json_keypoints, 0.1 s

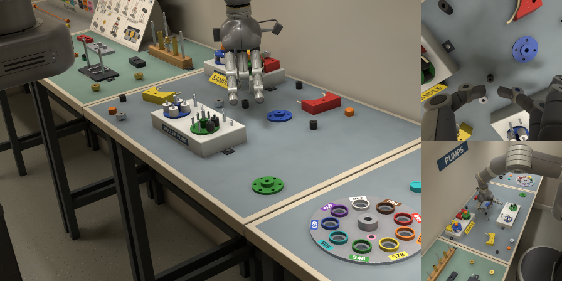R 614 57 60, -1 0 -100, -53 -85 1, 21, tips 0 -23 158, 30 123 159, 0 21 160, -30 125 157. Base. Camera -175 -1113 602, 45 78 -44, 84 -54 -10
{"arm": {"points": [616.2, 57.1, 179.6, 625.4, 73.9, 59.4, 603.6, 39.5, 59.8], "thumb": [0.0, -23.1, 157.8], "index": [30.3, 122.8, 158.8], "middle": [0.0, 20.9, 160.1], "ring": [-30.3, 124.5, 157.2]}, "base": [0.0, 0.0, 0.000]}

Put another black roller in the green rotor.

{"arm": {"points": [616.7, 57.2, 168.5, 627.7, 74.4, 48.5, 605.7, 39.7, 48.5], "thumb": [0.0, -22.9, 157.9], "index": [30.3, 125.3, 156.4], "middle": [0.0, 21.1, 160.0], "ring": [-30.3, 123.9, 158.1]}, "base": [0.1, 0.0, -0.001]}
